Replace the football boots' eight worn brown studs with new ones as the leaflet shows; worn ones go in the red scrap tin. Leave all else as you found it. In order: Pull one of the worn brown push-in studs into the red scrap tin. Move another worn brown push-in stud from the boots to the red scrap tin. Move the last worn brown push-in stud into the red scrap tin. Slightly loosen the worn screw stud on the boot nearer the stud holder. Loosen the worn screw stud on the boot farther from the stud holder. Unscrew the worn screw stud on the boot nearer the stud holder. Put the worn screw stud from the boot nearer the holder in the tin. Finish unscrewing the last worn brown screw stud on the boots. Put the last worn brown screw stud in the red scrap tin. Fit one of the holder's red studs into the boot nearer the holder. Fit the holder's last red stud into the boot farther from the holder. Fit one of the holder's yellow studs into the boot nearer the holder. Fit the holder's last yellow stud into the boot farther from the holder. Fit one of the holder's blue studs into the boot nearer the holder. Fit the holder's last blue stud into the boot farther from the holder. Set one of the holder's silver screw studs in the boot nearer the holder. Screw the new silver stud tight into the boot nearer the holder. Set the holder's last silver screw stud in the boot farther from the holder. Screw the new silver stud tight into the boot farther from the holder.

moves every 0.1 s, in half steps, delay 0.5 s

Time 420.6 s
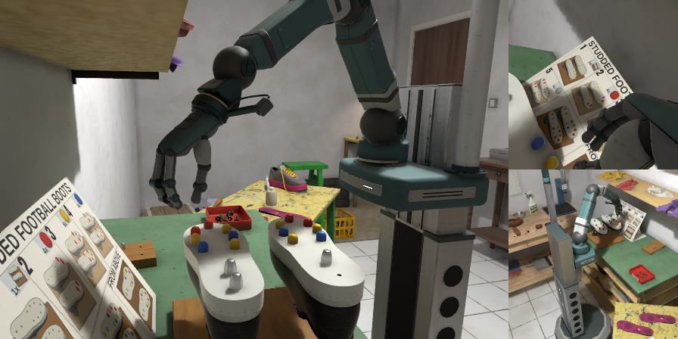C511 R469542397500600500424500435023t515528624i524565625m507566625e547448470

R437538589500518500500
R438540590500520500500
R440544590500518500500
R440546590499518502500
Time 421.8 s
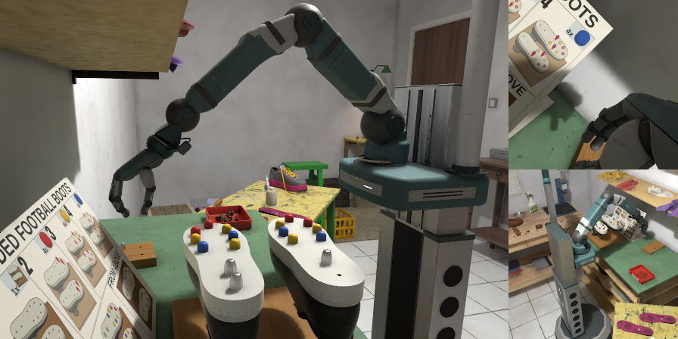C511 R430564450500600500404500471023t515528624i524565625m507566625e525460483

R471530539501506503500
R482518526499504502500
hold
R499502504
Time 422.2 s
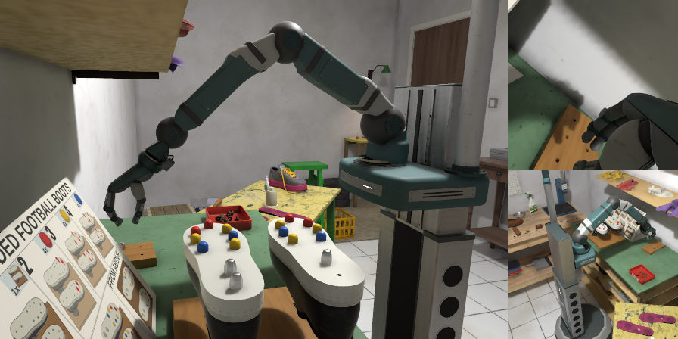C511 R420576467500600500402500482023t515528624i524565625m507566625e516469489

hold
hold
R500518500
R500538500
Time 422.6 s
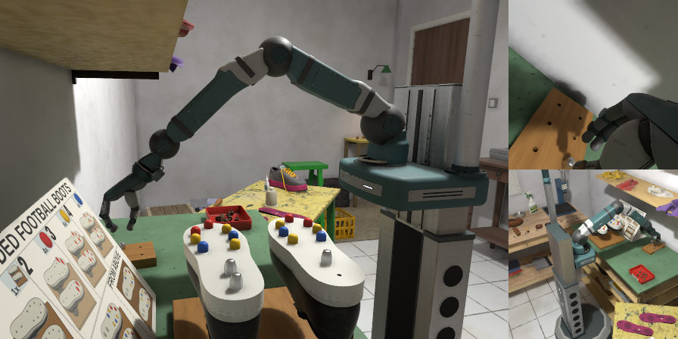C511 R413583475500600500401500487023t515528624i524565625m507566625e511476492

R500548500
R500542500
R500536500
R500528500
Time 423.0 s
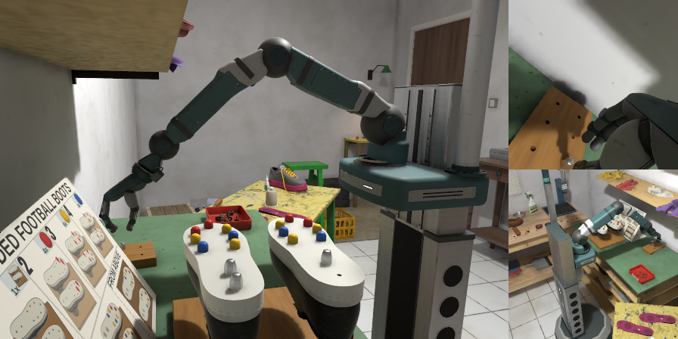C511 R413583476500600500401500487023t515528624i524565625m507566625e511477492

R500516500
hold
hold
hold
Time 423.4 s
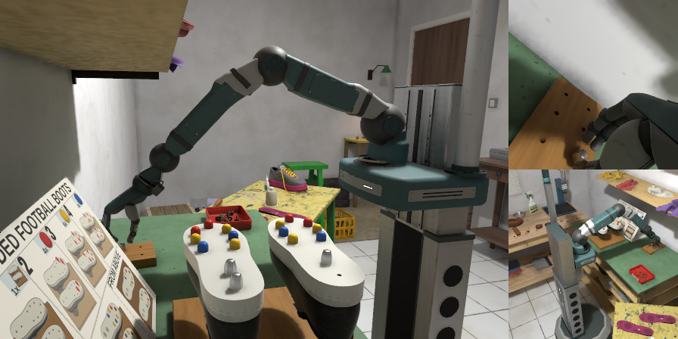C511 R413592476500600500401500487023t515528624i524565625m507566625e508482492

Rt500505500i500496500m500495500
hold
Rt500505500i500496500m500495500
Rt500505500i500496500m500495500
Rt500505500i500496500m500495500
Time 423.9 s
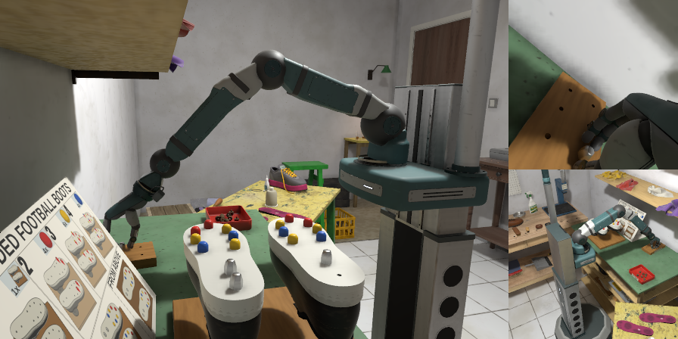C511 R413595476500600500401500487023t515528624i524565625m507566625e507484492

Rt500506500i500496500m500494500
Rt500503499i500499500m500499499
Rt501507497i499498499m499498498
Rt501510496i499497498m499496497
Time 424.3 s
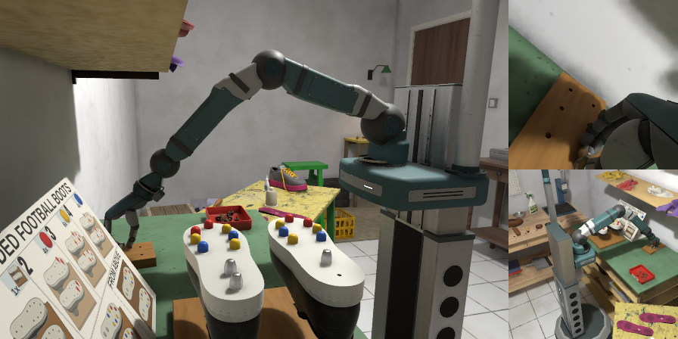C511 R413595476500600500401500487014t515532625i524561625m507560625e507484492

Rt501511496i499495498m499495497
Rt501510497m500495498
R500494500
R500488500
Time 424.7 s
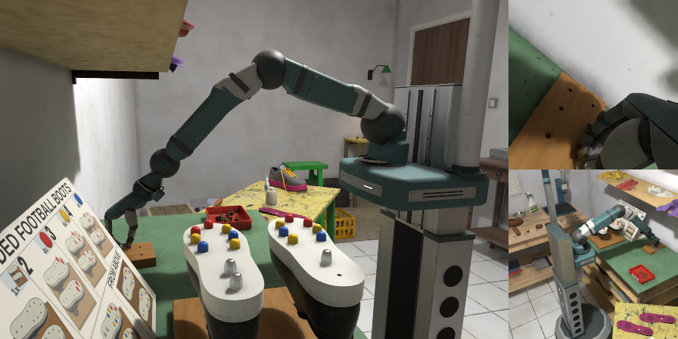C511 R413595476500600500401500487010t515534625i524559626m507558626e507484492

R500476500
R503466499
R521458488500496500500
R542452473500494500500
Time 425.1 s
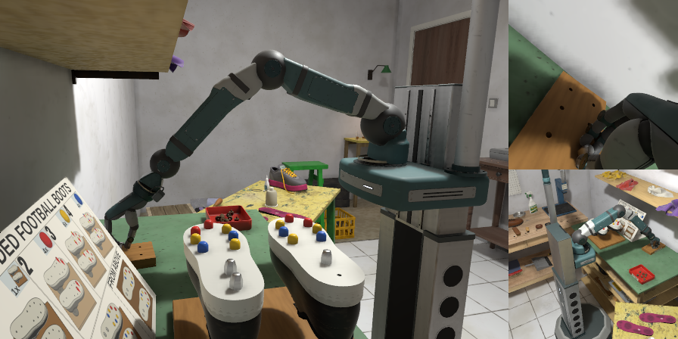C511 R413595476500600500401500487008t515536624i524560625m506557625e507484492

R561444460500492500500
R572438451500490500500
R576436446501488498500
R575436440501486498500
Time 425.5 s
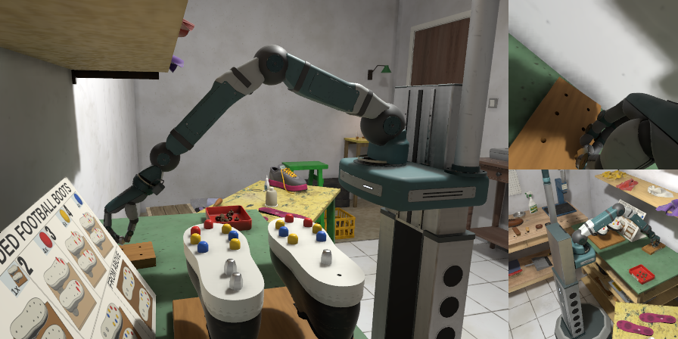C511 R414590476500600500401500487008t515536624i524560625m506557625e509481492

R576440438501486498500
R577442436501486498500
R577444434501484498500
R576446432500484500500
